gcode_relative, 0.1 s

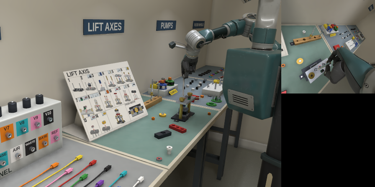R 471 -57 199, -8 5 -100, 82 -56 -10, 0, tips 18 36 106, 19 54 108, 7 44 63, -10 43 56, -22 42 51. Base. Camera -512 930 504, 78 -57 -27, -58 -81 5

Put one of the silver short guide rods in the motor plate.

G91 G1 X-0.3 Y-0.8 Z-3.2 A0.9 B0.1 C-0.3 S0.0
